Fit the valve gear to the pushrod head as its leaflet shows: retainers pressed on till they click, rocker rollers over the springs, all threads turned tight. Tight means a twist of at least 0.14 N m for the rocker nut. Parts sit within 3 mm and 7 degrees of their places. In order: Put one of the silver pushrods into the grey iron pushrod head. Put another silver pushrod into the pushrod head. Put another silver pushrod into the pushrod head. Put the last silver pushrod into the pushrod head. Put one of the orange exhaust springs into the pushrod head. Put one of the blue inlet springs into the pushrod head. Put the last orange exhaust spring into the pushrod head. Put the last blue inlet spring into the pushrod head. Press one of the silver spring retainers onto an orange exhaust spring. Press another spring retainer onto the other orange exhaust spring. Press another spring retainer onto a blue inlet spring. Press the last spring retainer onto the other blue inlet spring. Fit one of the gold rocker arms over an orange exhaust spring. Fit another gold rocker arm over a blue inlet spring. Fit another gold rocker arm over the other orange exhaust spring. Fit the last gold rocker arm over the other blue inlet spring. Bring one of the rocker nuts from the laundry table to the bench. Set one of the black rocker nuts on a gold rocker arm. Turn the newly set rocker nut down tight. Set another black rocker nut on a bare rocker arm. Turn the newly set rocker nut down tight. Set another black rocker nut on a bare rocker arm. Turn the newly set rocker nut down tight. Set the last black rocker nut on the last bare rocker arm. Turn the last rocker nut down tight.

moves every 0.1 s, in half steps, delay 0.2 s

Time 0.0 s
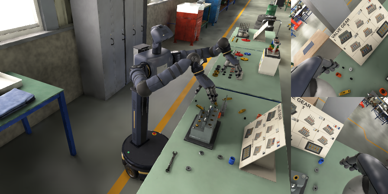C532 R587649502500600500572500431096t515488623i521606624m504606625r487607622l472604602e500642506 L651652588500600500427500569096t515512623i521394624m504394625r487393622l472396602e645643675

hold
R500494500 L500494500
R500480500e500480500 L500480500e500482500
R500464500e500464500 L498464500e500464500
R498458502e500458500 L498458502e500458500
R498462502e498462500 L498462502e500462502
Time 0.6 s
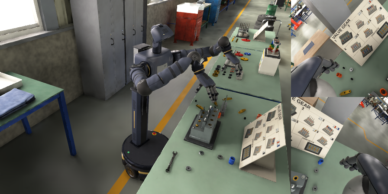C532 R587646501500600500572500431096t515488623i521606624m504606625r487607622l472604602e501640507 L652649588500600500427500569096t515512623i521394624m504394625r487393622l472396602e645641675

R500474500e498472500 L500474500e500472502
hold
hold
hold
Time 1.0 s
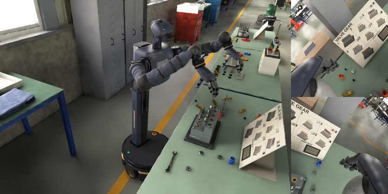C532 R586639502500600500572500431096t515488623i521606624m504606625r487607622l472604602e500632507 L651642588500600500427500569096t515512623i521394624m504394625r487393622l472396602e645633675

hold
hold
B500500498
B500500489
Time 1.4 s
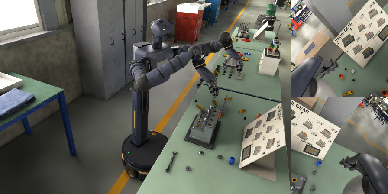C532 R587639501500600500572500431096t515488623i521606624m504606625r487607622l472604602e500632507 L651642588500600500427500569096t515512623i521394624m504394625r487393622l472396602e645633675

B500500475
R496500498 L498500496 B500500461
R493500495 B500500449
L495498495 B500500439
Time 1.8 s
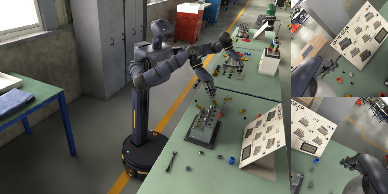C532 R580639498500600500569500427096t515488623i521606624m504606625r487607622l472604602e496632507 L649642581500600500431500572096t515512623i521394624m504394625r487393622l472396602e646633670

B500500433
R498500500 L498500500 B500500429
B500500429
B500500432
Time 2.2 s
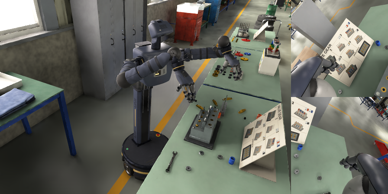C532 R551639487500600500554500416096t515488623i521606624m504606625r487607622l472604602e472632512 L635642555500600500446500584096t515512623i521394624m504394625r487393622l472396602e650633645

B500500438
B500500446
B500500457
R504498502 B500500469
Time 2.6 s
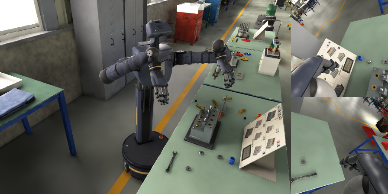C532 R519639483500600500535500406096t515488623i521606624m504606625r487607622l472604602e446632524 L615642532500600500464500593096t515512623i521394624m504394625r487393622l472396602e648633616

L504500502 B500500484
R506500503 L505500505 B504500496
B516500501
B532500501
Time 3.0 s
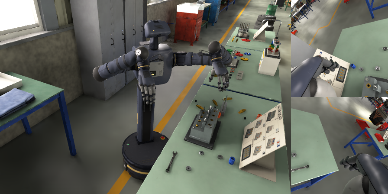C532 R506639483500600500528500404096t515488623i521606624m504606625r487607622l472604602e435632531 L606642524500600500472500596096t515512623i521394624m504394625r487393622l472396602e645633603

R504506486 B542500500
B543500500
B536500500
B522500500
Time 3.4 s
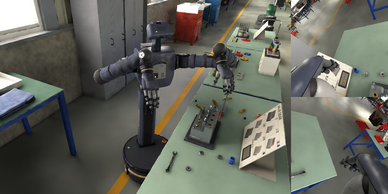C532 R511639469500600500528500404096t515488623i521606624m504606625r487607622l472604602e438632519 L611642511500600500472500596096t515512623i521394624m504394625r487393622l472396602e648633592

B508500502
B500500511
B499500525
R500494514 L500494514 B499500539
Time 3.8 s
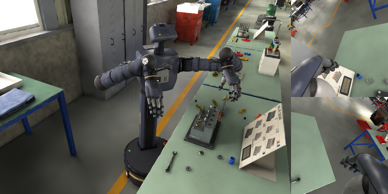C532 R516640459500600501529501404096t515488623i521606624m504606625r487607622l472604602e442632508 L615643503500600501471499596096t515512623i521394624m504394625r487393622l472396602e652633584

L509504493 B499500550
R515514480 B500500559
L507508489 B501500566
R500496504 B501500571
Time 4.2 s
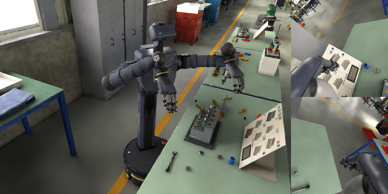C532 R534639463500600500541500409096t515488623i521606624m504606625r487607622l472604602e454632501 L627642518500600500459500591096t515512623i521394624m504394625r487393622l472396602e654633597

B500500573
B499500573
B499500569
B500500563
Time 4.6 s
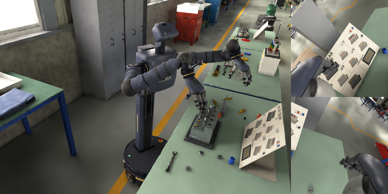C532 R569639470500600500560500420096t515488623i521606624m504606625r487607622l472604602e481632490 L647642544500600500440500580096t515512623i521394624m504394625r487393622l472396602e656633626

B501500555
B500500545
B500500532
R494500499 L496498500 B500500519
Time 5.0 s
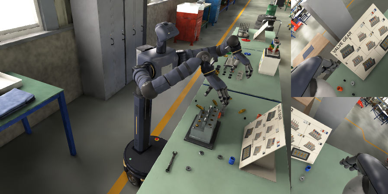C532 R596639481500600500574500432096t515488623i521606624m504606625r487607622l472604602e507632485 L659643569500600500426500568096t515512623i521394624m504394625r487393622l472396602e652633653

hold
R497502494 L497500492
hold
hold
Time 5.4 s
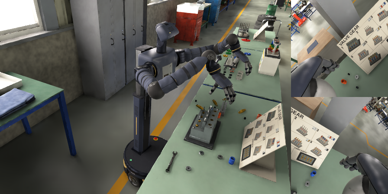C532 R602639485500600500577500436096t515488623i521606624m504606625r487607622l472604602e516632485 L661642576500600500423500564096t515512623i521394624m504394625r487393622l472396602e649633662

hold
hold
hold
Li501500500r500513502l500503502
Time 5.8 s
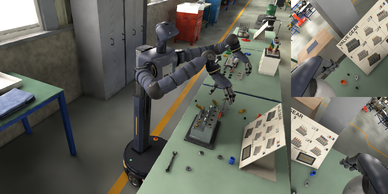C532 R602639485500600500577500436096t515488623i521606624m504606625r487607622l472604602e515632484 L661642575500600500423500564096t515512623i521394624m504394625r487393622l472396602e649633662

Li502500500m501500500r500546492l502524507
Lm502500500r502562468l506556494
Li502500500r503551450l507562465
Lr502522454l505539452
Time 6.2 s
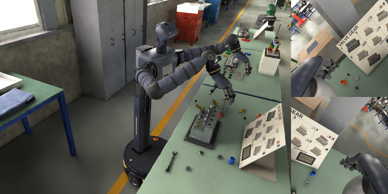C532 R602639485500600500577500436096t515488623i521606624m504606625r487607622l472604602e515632484 L661642575500600500423500564096t515512623i522395624m504394625r487424620l473410608e649633661

Lr501504474l501510466
Lr500500491l500498487
Lt500499501i500503501m500502500r500500497l500499495
R486508498500492500500 L501514508500502500500t500490501i500513501m500510500
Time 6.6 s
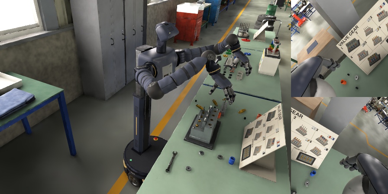C532 R602639485500600500577500436096t515488623i521606624m504606625r487607622l472604602e515632484 L661642575500600500423500564096t515512623i524395624m506394625r490460568l478461563e649633661

R468522498500480500500 L504532521500504500500t500489501i500515501m500512500
R444536495500466500500 L506550535500508500500t500485501i500512500m500512500
R424550493500454500500 L507564545500510500500t500487500i500510499m500512500
R410560493500444500500 L508574551500512500500t500487500i500511500m500512500
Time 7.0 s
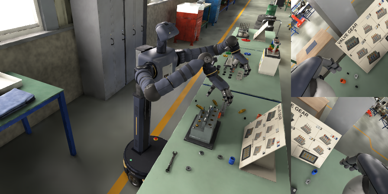C532 R597643485500600500583500444096t515488623i521606624m504606625r487607622l472604602e511635483 L662647578500600500425500566081t515503624i524408626m506404625r490460567l478461560e649635665

R402566492500438500500 L510576554500512500500t500487500i500512500m500512500
R398568492502434500500 L510578554500512500500t500488500i500512500m500512500
R396570492502434500500 L510578552500512500500t500490500i500512500m500512500
R397570490502434500500 L512578552500512500500t500491500i500512500m500512500
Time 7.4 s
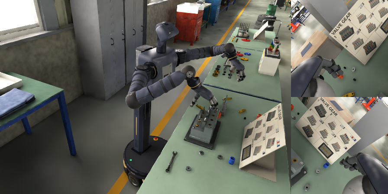C532 R577656483500600499599500485096t515488623i521606624m504606625r487607622l472604602e487646481 L664664589500600500431500572052t515487624i524421625m506418625r490460566l478461560e645644680

R397570490502434500500 L512580554500510500500t500491500i500507500m500512500
R404566491500438500500 L510580554500510502500t500491500i500505500m500505500
R414558492500446500500 L510578554500512502500t500497500i500503500m500505500
R432546494502456500500 L512576550498512500500t500496500
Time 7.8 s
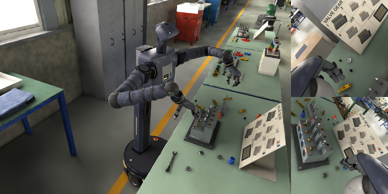C532 R552674481501600499592500540096t515488623i521606624m504606625r487607622l472604602e459650490 L666684603500600500438500579025t515474624i524434625m506434625r490460566l478461560e634649699

R450534494502468502500 L511576546498510500500t500497499i500502499m500503499r500500499
R472522497500482502500 L508564533500508500500t500499500i500501500m500501500
R490508499 L504550517t500496499i500502499m500502499
L501532506t501490497i499505499m500505498r500500498l501500498
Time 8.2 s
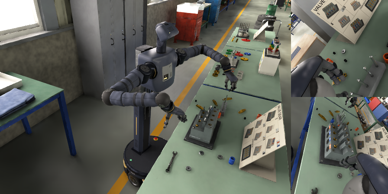C532 R541681480501600500580500561096t515488623i521606624m504606625r487607622l472604602e453649493 L668698612500600500444500583019t515470624i524437625m506436625r490460566l478461560e628648707

R500500500502500500500 Lt499500500i499500500m501500500r500500501l501500500
Lt500496499i500501500m500502500r500500499l501500499
Lt499505502i501497501m500497502r500500501l500500501
R500500500 L500500500m500498501
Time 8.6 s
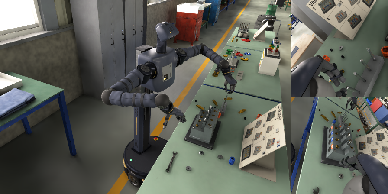C532 R540682480501600500579499562096t515488623i521606624m504606625r487607622l472604602e453649493 L669704613500600500445500584012t515466623i523439625m506439624r490460565l479461559e627648708

L500510500
L500522500
L500528498
L500528500
L500526500
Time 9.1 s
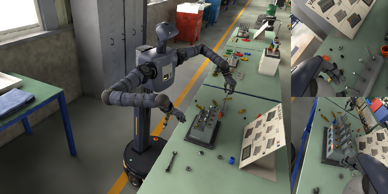C532 R540682480500600500579499561096t515488623i521606624m504606625r487607622l472604602e453649493 L668706613500600500445500584017t515469624i524437625m506437626r490460566l479461559e627649708

L500524500
L500516500
hold
hold
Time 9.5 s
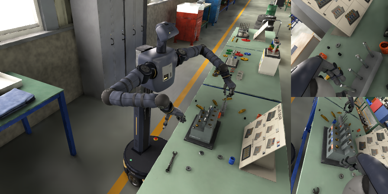C532 R540682480500600500579499561096t515488623i521606624m504606625r487607622l472604602e453649493 L669713613500600500445500584017t515469624i524437625m506436626r490460566l479461559e628650707

Lt500498500i500501500m500502500
Lt500495500i500505500m500506500
hold
Lt500495500i500505500m500506500
Lt500495500i500505500m500506500
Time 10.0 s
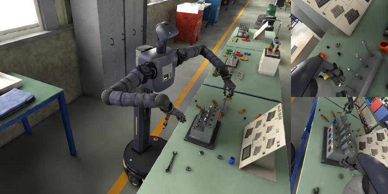C532 R540682480500600500579499561096t515488623i521606624m504606625r487607622l472604602e453649493 L669713613500600500445500584014t515468624i524438625m506438626r490460566l479461559e628650707

Lt500495500i500505500m500506500
Lt500495500i500506500m500506500
Lt500499499i499503499m500501499
Lt500498499i499501499m500501499r500500499l500500499
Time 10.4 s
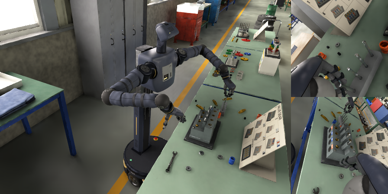C532 R540682480500600500579499561096t515488623i521606624m504606625r487607622l472604602e453649493 L669713613500600500445500584001t515462625i524445626m506446626r490460566l479461559e628650707

Lr500499498
Lt500496499i499502499m500502499l501500498
L500496500
L500494500r500500499
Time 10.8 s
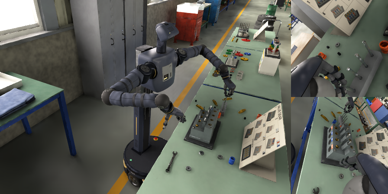C532 R540682480500600500579499561096t515488623i521606624m504606625r487607622l472604602e453649493 L669713613500600500445500584000t515461624i524445625m506448625r490460565l478461559e628650707

L500488500l500500499
L498482500
L498470500
L500456500
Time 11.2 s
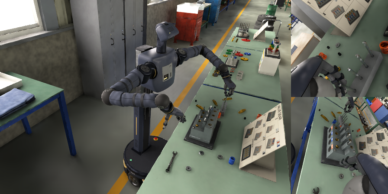C532 R540682480500600500579499561096t515488623i521606624m504606625r487607622l472604602e453649493 L669712613500600500445500584000t515461624i524446625m506448625r490459564l479461557e628650707

L500438498
L497424494
L488418480502504500500
L476420463502506500500
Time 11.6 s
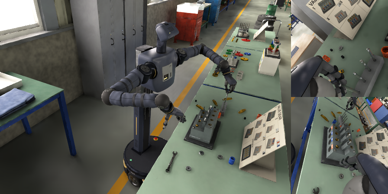C532 R540682480500600500579499561096t515488623i521606624m504606625r487607622l472604602e453649493 L669702613500600500445500584000t515461624i524446625m506448625r490459563l479461557e627648708

L466436446500508500500e535500464
L460456433500510500500e540500452
L456470426500512500500e545500443
L453480422500512500500e544504435
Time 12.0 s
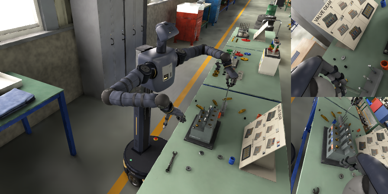C532 R540681480500600500579499561096t515488623i521606624m504606625r487607622l472604602e453649493 L664685605500600500449500586000t515461624i524446625m506448625r490459563l479461557e632648703

L451482420500512500500
L451484420500512500500
L451486422500512500500
L451486422498512500500
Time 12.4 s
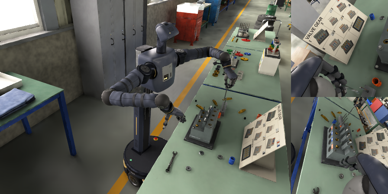C532 R540682480500600500579499561096t515488623i521606624m504606625r487607622l472604602e453649493 L652680586500600501458500591000t515461624i524446625m506448625r490459563l479461557e644649684

L451484422498510500500
L451484422500510500500
L451484422500512502500e516486413
L453484422498512500500e510484415
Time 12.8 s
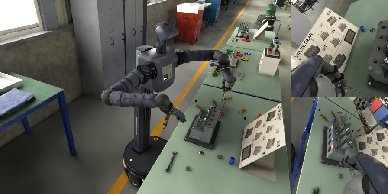C532 R540682480500600500579499561096t515488623i521606624m504606625r487607622l472604602e453649493 L642677570500600500465500594000t515461624i524446625m506448625r490459563l479461557e648649670

L453486422498512500500
L451486422500512500500
L451484422500512500500
L451484422498512500500
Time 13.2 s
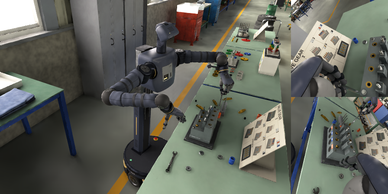C532 R540682480500600500579499561096t515488623i521606624m504606625r487607622l472604602e453649493 L632673553500600500473500596000t515461624i524446625m506448625r490459563l479461557e651647650

L451484422498512500500
L451484422498512500500
L451484422498512500500e474484418
L453486422500510500500e469482422
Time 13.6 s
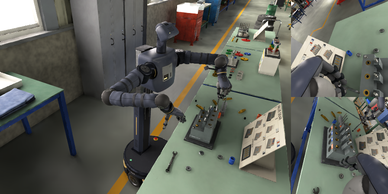C532 R540682480500600500579499561096t515488623i521606624m504606625r487607622l472604602e453649493 L621670535500600500483500598000t515461624i524446625m506448625r490459563l479461557e648644630

L455498426500510500500e466490427
L458516434498510500500e469502440
L473530456498506500500
L488538480498504500500
